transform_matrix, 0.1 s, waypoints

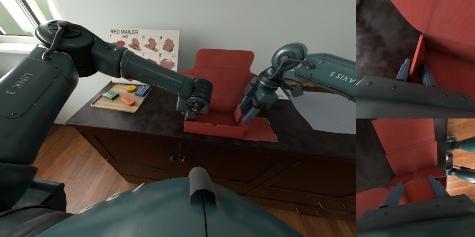R 484 -193 77, 1 16 -99, -100 1 -1, 66. L 499 27 32, 51 16 -84, 7 -99 -15, 29. Base. Head 9 46. Camera 107 12 393, 69 10 -72, 15 -99 0
right matrix: -0.012 -1.000 0.011 0.484 -0.987 0.014 0.159 -0.193 -0.160 -0.009 -0.987 0.077; gripper: 0.066
left matrix: 0.857 0.073 0.510 0.499 -0.013 -0.986 0.164 0.027 0.515 -0.147 -0.844 0.032; gripper: 0.029
base: 0.000 0.000 0.000
head: 0.150 0.801

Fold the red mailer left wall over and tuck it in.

right matrix: -0.010 -1.000 0.002 0.484 -0.987 0.011 0.158 -0.192 -0.158 -0.001 -0.987 0.068
left matrix: 0.849 0.075 0.523 0.499 -0.011 -0.987 0.160 0.032 0.528 -0.142 -0.837 0.027; gripper: 0.022
head: 0.153 0.800
